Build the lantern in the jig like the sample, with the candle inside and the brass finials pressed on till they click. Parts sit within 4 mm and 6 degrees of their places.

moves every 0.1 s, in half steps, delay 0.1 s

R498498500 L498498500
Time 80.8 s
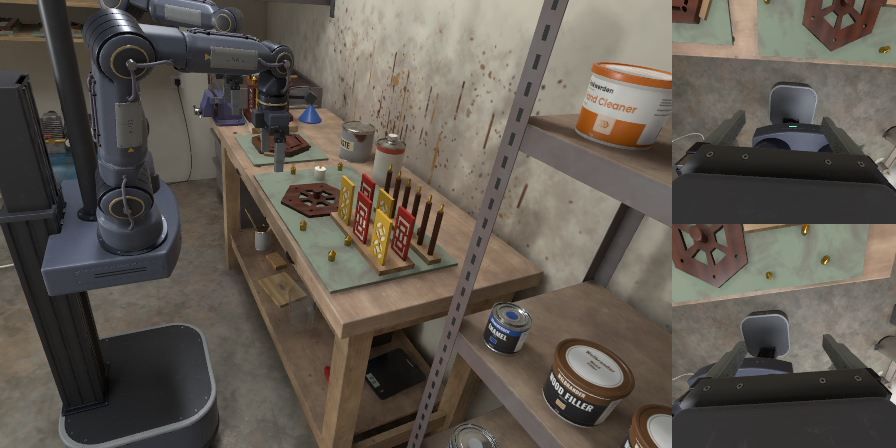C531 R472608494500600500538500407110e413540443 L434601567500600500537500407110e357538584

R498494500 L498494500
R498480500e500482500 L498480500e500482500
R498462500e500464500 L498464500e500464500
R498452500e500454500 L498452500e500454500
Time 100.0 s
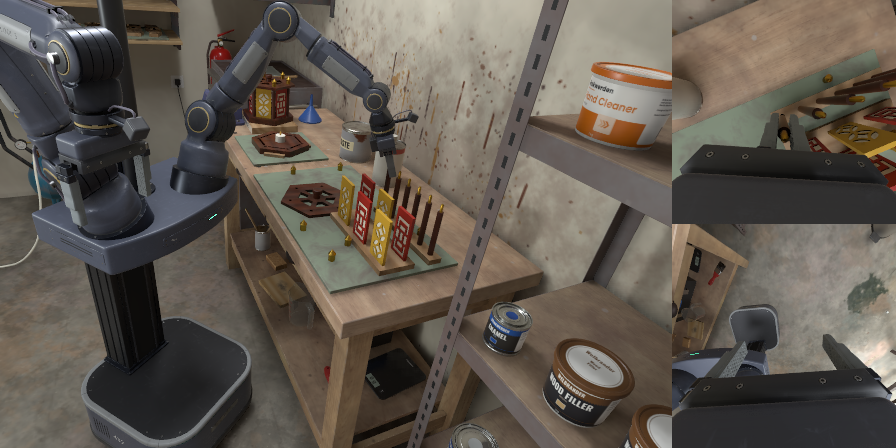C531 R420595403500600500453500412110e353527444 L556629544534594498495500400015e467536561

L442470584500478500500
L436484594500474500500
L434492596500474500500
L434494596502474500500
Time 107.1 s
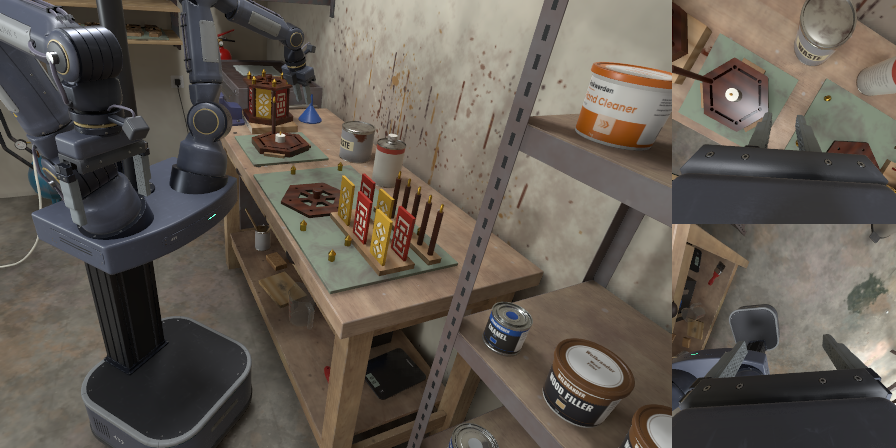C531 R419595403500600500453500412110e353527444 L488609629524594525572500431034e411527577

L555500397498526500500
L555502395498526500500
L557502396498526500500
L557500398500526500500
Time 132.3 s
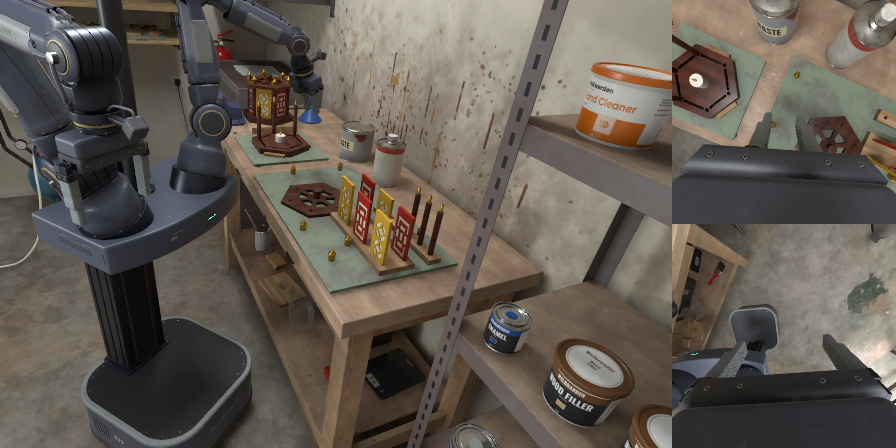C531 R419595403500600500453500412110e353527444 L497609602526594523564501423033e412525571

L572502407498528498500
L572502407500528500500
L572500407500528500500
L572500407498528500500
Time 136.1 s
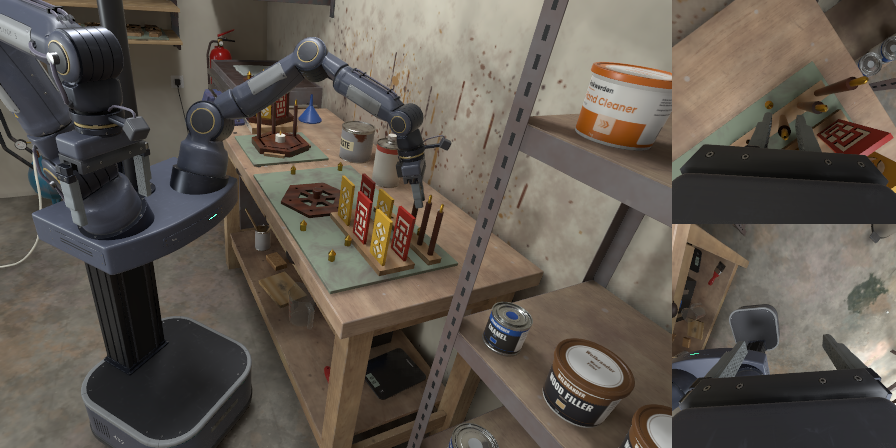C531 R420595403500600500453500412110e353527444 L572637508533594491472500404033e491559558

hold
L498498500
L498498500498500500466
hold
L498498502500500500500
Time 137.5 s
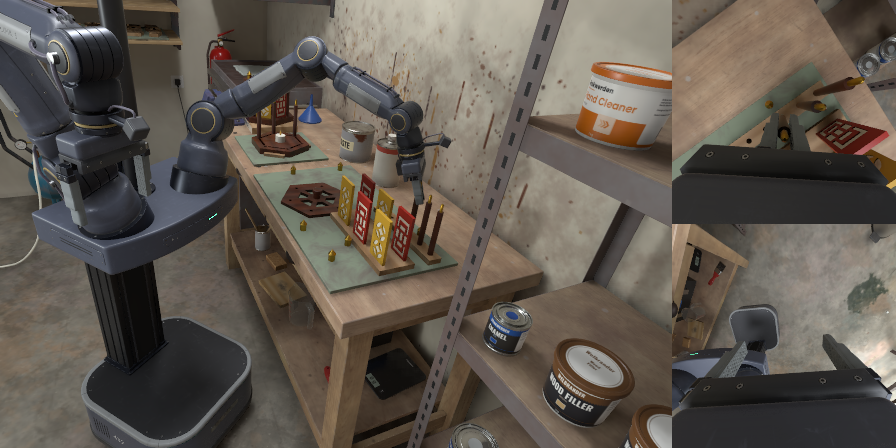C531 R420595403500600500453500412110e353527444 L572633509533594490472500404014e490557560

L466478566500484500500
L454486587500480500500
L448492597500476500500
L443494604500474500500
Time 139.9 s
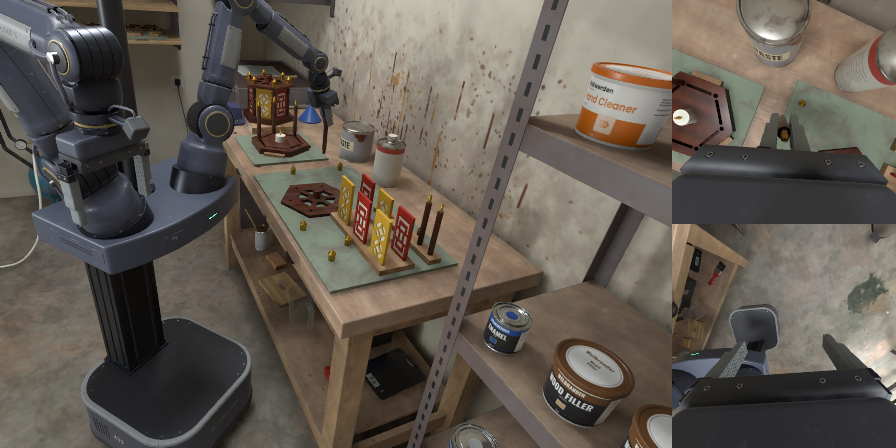C531 R419595403500600500453500412110e353527444 L505625631525594523569500428014e437528579

L443494604502476500500
L441496604500474500500
L443498598500476500500
L448502591502478500500e518518531
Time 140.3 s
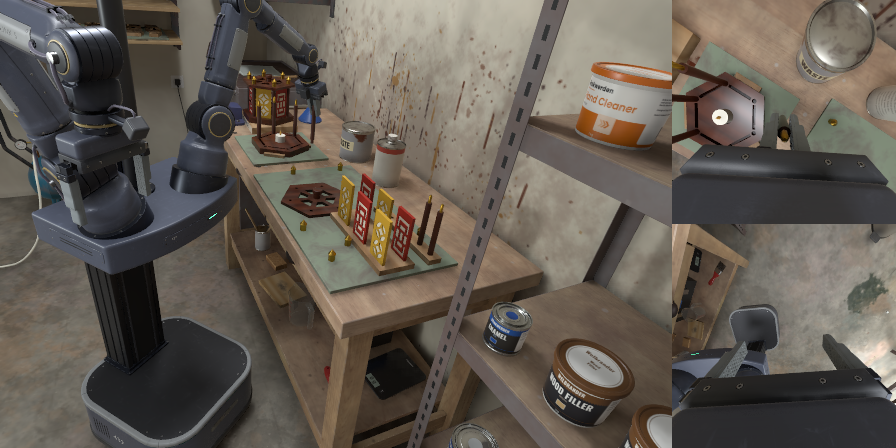C531 R420595403500600500453500412110e353527444 L492624653520594527581500441014e441530583

L457510573502482500500
L473516546500488500500
L489518519500494500500
L496512504
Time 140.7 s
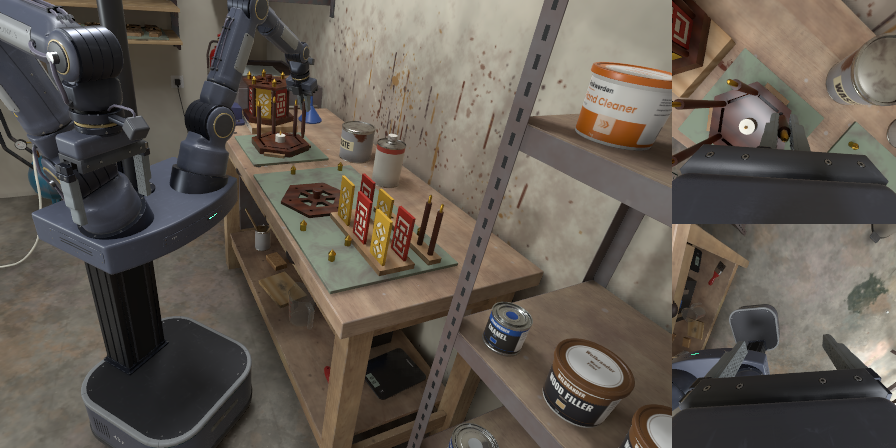C531 R419595403500600500453500412110e353527444 L485627666517594529587500451014e444533588

L498506500
hold
hold
hold
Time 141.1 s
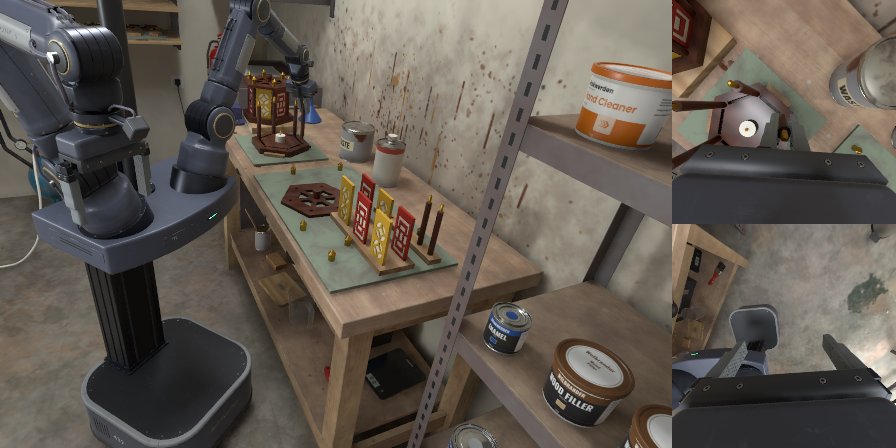C531 R420595403500600500453500412110e353527444 L485628667517594530587500451014e444534589

hold
L498498498
L498498496
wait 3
L500506498
L500514498502500498500
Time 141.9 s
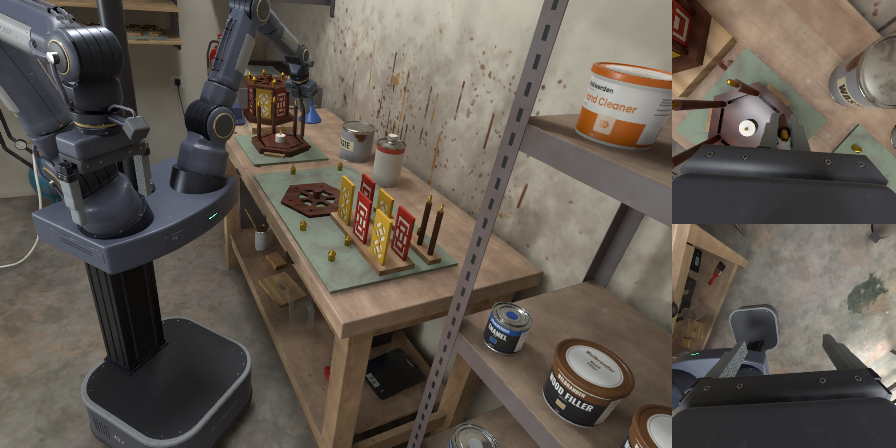C531 R420595403500600500453500412110e353527444 L485628666517594530587500451014e444534589

L498520498
L498520500
L498520500
L498520500
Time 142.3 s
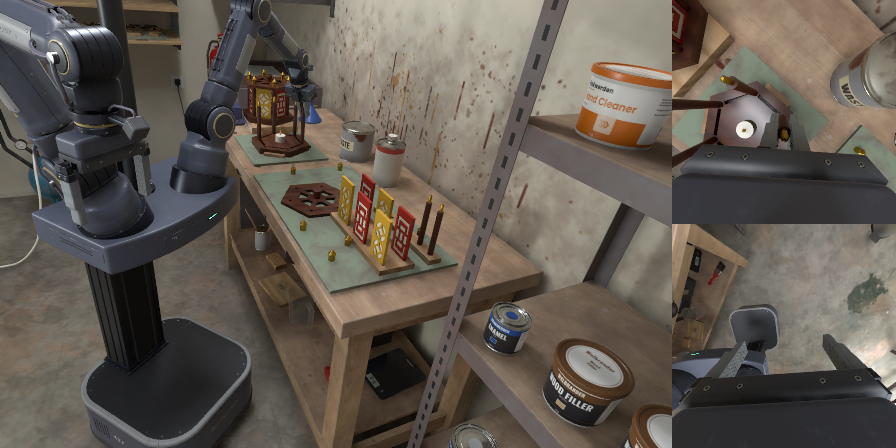C531 R420595403500600500453500412110e353527444 L485632666517594530587500451014e445535590

L498518498
L498514498
hold
L498502500
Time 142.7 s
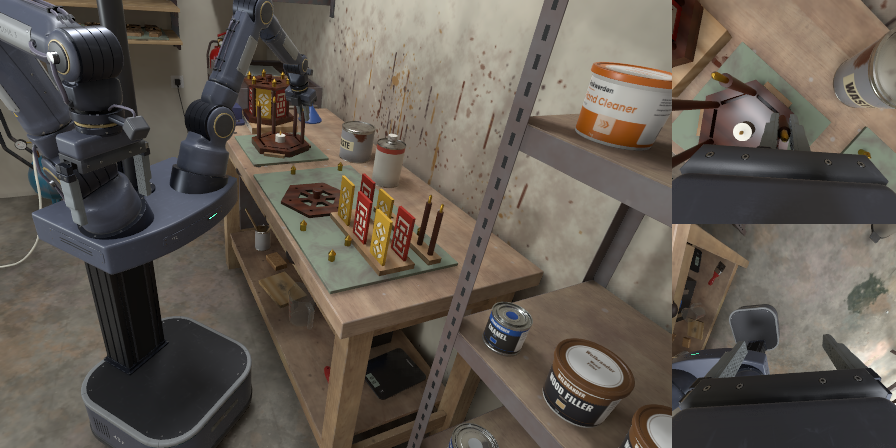C531 R420595403500600500453500412110e353527444 L485636666517594531587500451014e446536591

hold
hold
L498498498500500500515
hold
hold
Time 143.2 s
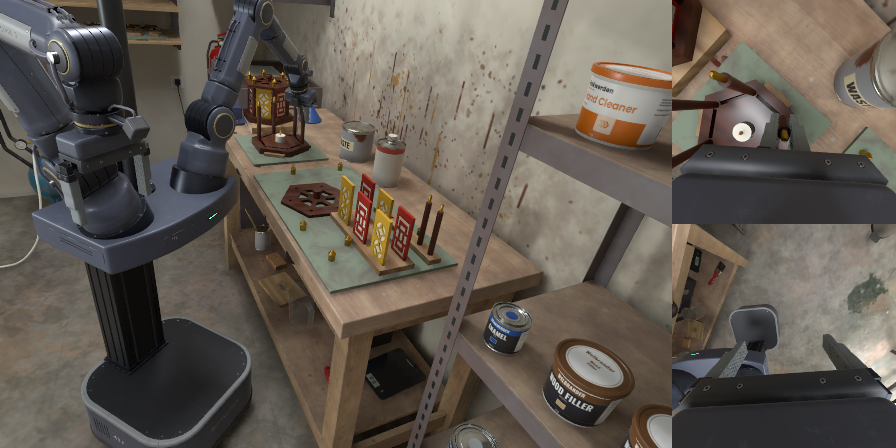C531 R420595403500600500453500412110e353527444 L485636666517594531587500451014e446536591

hold
hold
hold
L500496500
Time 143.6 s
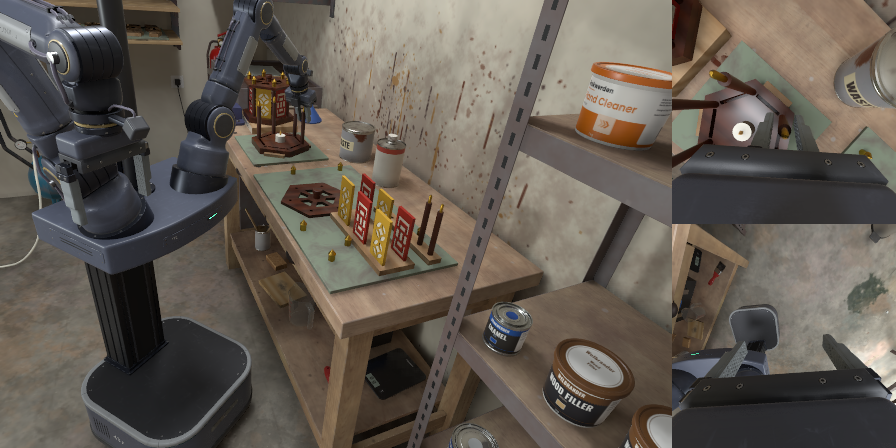C531 R420595403500600500453500412110e353527444 L485636666517594530587500451029e446536591

L500486500
L498470500
L498442500
L500418496
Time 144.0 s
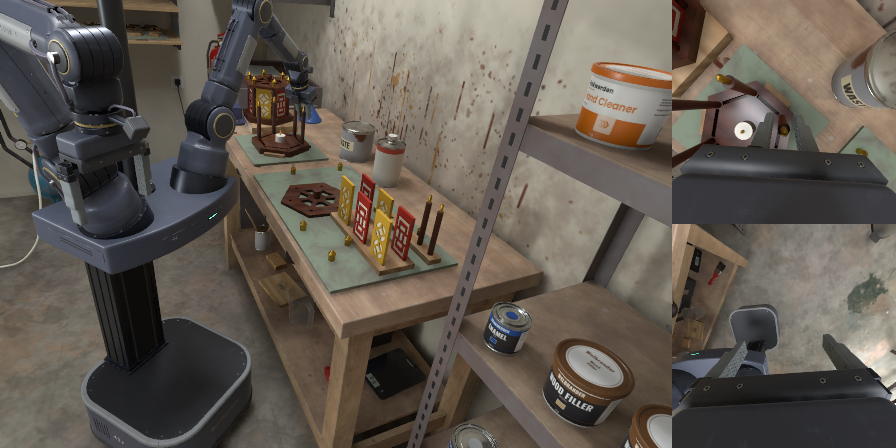C531 R420595403500600500453500412110e353527444 L485630666517594530587500451029e445534589

L507408484500504500500
L516414467500508500504
L530434440500514500500
L544454417500520500500
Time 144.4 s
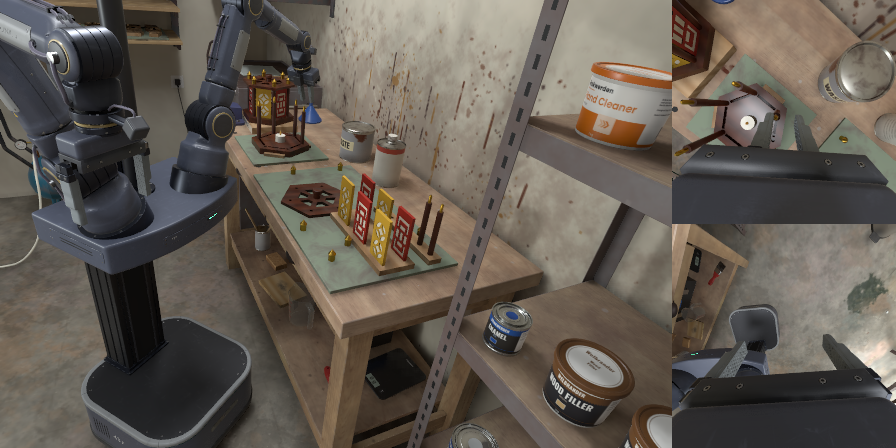C531 R419595403500600500453500412110e353527444 L489613659519594530584500446029e438529581

L551474401498524500500
L553486399498524500500
L555494395500524500500
L555498397500524500500
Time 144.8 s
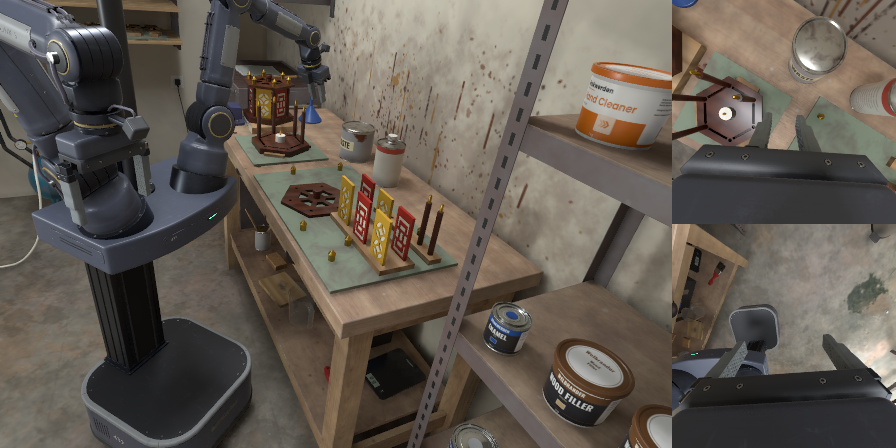C531 R419595403500600500453500412110e353527444 L501609638524594526574500432033e431526575

L553502399500524500500
L555502395498524500500
L553502399498524500500
L555500395498526500500
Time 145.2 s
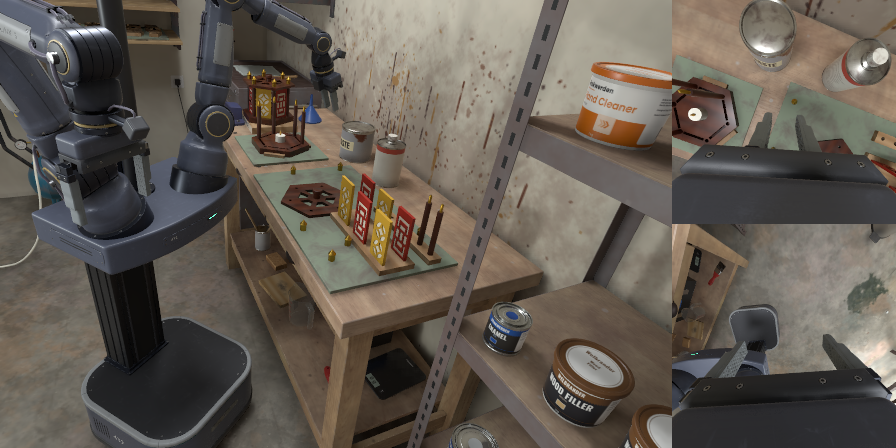C531 R420595403500600500453500412110e353527444 L512609617528594521561500421033e430525575

L553500397500524500500
L553500395500524500500
L553500397500524500500
L555500397498526500500
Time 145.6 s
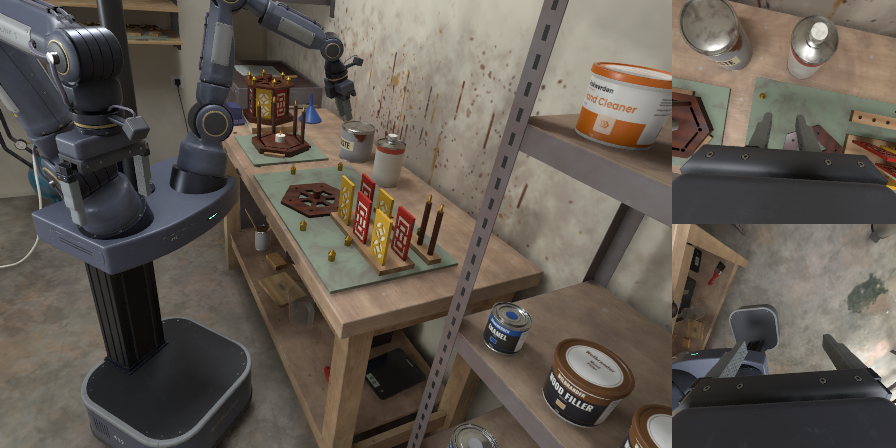C531 R420595403500600500453500412110e353527444 L524610595531594516546501411033e433527577

L553500399498524500500
L551502397500524500500
L553500397500524500500
L553500397498524500500e559522510
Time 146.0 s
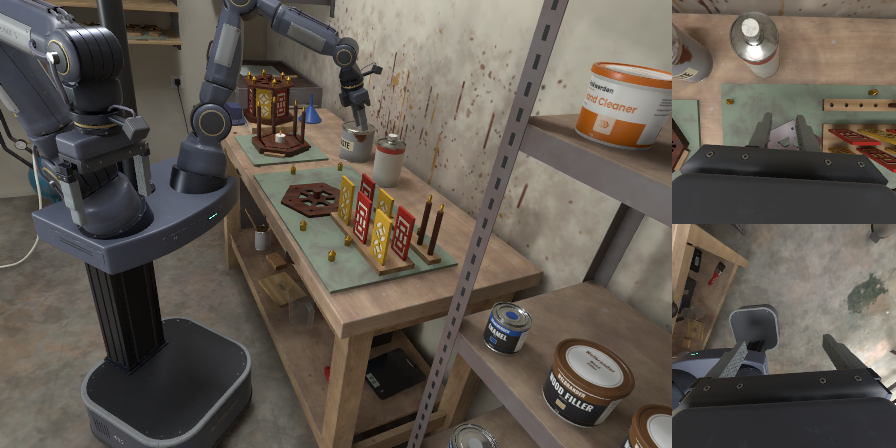C531 R420595403500600500453500412110e353527444 L536610573533594511529501404033e443530579

L553500397498526498500e564526508
L551500399500524498500
L551500395500526500500
L553500395500526500500
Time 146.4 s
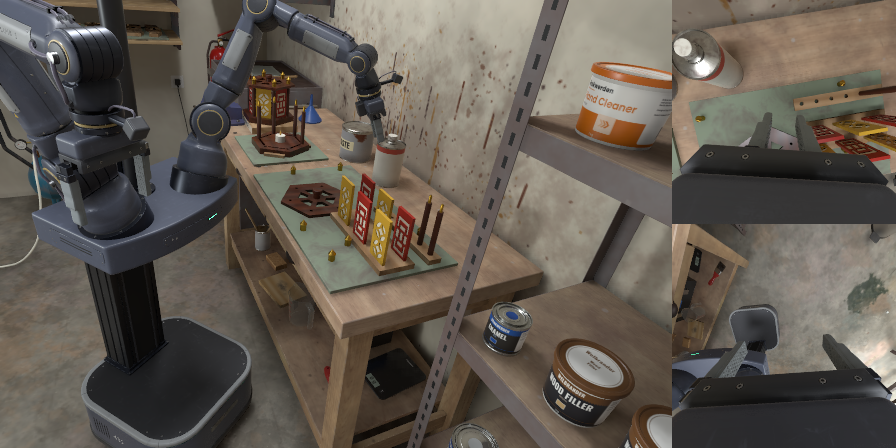C531 R420595403500600500453500412110e353527444 L548610551534594504511500401033e458535580

L553500399500524500500
L551500399498524498500
L549500399498524498500
L549500399500524498500
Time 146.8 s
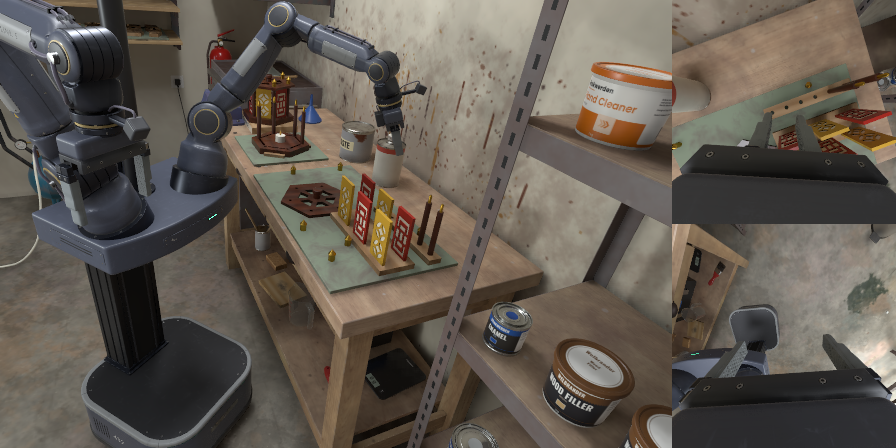C531 R420595403500600500453500412110e353527444 L559611530534594497493500400033e474543573

L551502399500524500500
L551508397500524500500
L551520399500524498500
L546532407500522498500
